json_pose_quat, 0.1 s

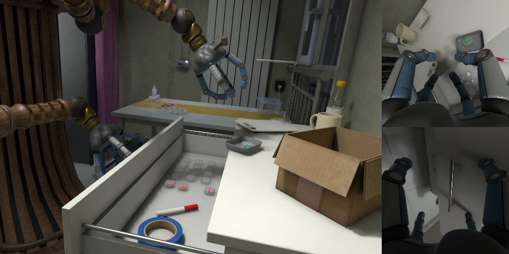R 508 89 678, 69 27 -67, 70 -47 53, 195, tips 0 -110 179, 109 -1 179, -3 109 179, -109 0 179. L 788 288 967, 59 26 -77, 41 -91 0, 69, tips 0 45 179, 44 0 179, 0 -44 179, -27 0 173. Camera 1179 -525 1078, -54 80 -26, 82 57 7
{"right": {"position": [0.508, 0.089, 0.678], "rotation": [0.084, 0.761, 0.506, 0.397], "gripper": 0.195, "thumb": [0.000, -0.110, 0.179], "index": [0.109, -0.001, 0.179], "middle": [-0.003, 0.109, 0.179], "ring": [-0.109, 0.000, 0.179]}, "left": {"position": [0.788, 0.288, 0.967], "rotation": [0.070, -0.919, -0.197, -0.334], "gripper": 0.069, "thumb": [0.000, 0.045, 0.179], "index": [0.044, 0.000, 0.179], "middle": [0.000, -0.044, 0.179], "ring": [-0.027, 0.000, 0.173]}}

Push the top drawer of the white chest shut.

{"right": {"position": [0.531, 0.096, 0.677], "rotation": [0.083, 0.761, 0.504, 0.401], "index": [0.109, 0.000, 0.179], "middle": [0.000, 0.109, 0.179]}, "left": {"position": [0.787, 0.287, 0.967], "gripper": 0.100, "thumb": [0.000, 0.062, 0.179], "index": [0.062, 0.000, 0.179], "middle": [0.000, -0.062, 0.179], "ring": [-0.062, 0.000, 0.179]}}
